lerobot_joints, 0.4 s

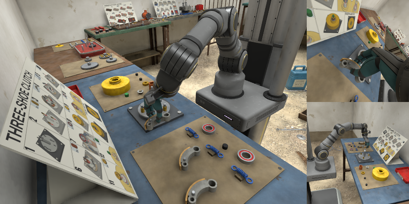R joints -19 38 9 63 -36 94 116, 531 116 75, 0 7 -100, 6 -100 -7, 17, tips 13 25 104, 20 54 105, 6 54 106. Torso joints 368. Base. Camera 731 495 405, -39 -75 -54, -86 51 -8
{"j1.pos": -19.1, "j2.pos": 37.7, "j3.pos": 9.2, "j4.pos": 62.9, "j5.pos": -35.7, "j6.pos": 93.9, "j7.pos": 115.9, "grip.pos": 21, "thumb_x.pos": 13.0, "thumb_y.pos": 24.8, "thumb_z.pos": 104.3, "index_x.pos": 19.9, "index_y.pos": 54.4, "index_z.pos": 105.2, "middle_x.pos": 6.0, "middle_y.pos": 54.4, "middle_z.pos": 105.5, "t1.pos": 368.3, "forward.pos": 0.0, "left.pos": 0.0, "turn_left.pos": 0.0}

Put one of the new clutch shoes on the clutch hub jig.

{"j1.pos": -8.5, "j2.pos": 22.3, "j3.pos": 10.5, "j4.pos": 74.7, "j5.pos": -36.2, "j6.pos": 91.0, "j7.pos": 104.0, "grip.pos": 3, "thumb_x.pos": 14.0, "thumb_y.pos": 38.0, "thumb_z.pos": 100.2, "index_x.pos": 19.0, "index_y.pos": 49.1, "index_z.pos": 103.9, "middle_x.pos": 4.8, "middle_y.pos": 46.5, "middle_z.pos": 102.5, "t1.pos": 368.5, "forward.pos": 0.0, "left.pos": 0.0, "turn_left.pos": 0.0}
